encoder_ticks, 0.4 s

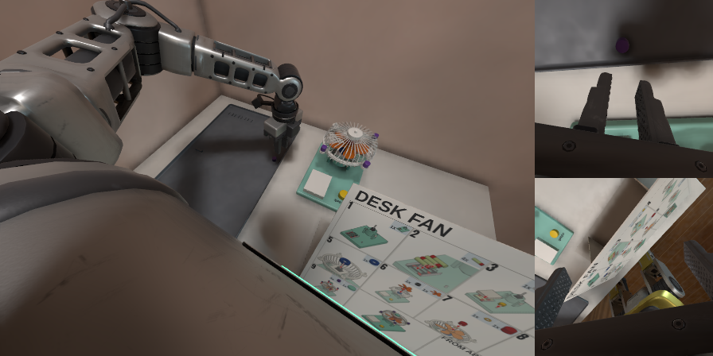R joints 158 56 -121 108 -49 106 -98, 325 -270 456, 0 0 -100, -58 -82 0, 110. L joints 87 43 -108 94 86 -71 130, 460 211 85, -1 0 -100, 98 -21 0, 25. Torso joints 435. Base. Head 32 57. Camera 99 37 515, 46 29 -84, 53 -85 0
3842,2687,666,3272,1489,3255,938,110,3036,2541,825,3122,3031,1244,3524,25,435,0,0,2048,2413,2698

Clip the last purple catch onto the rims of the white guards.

3842,2686,666,3271,1490,3257,938,110,3000,2564,815,3106,3002,1281,3524,25,435,0,0,2048,2413,2698
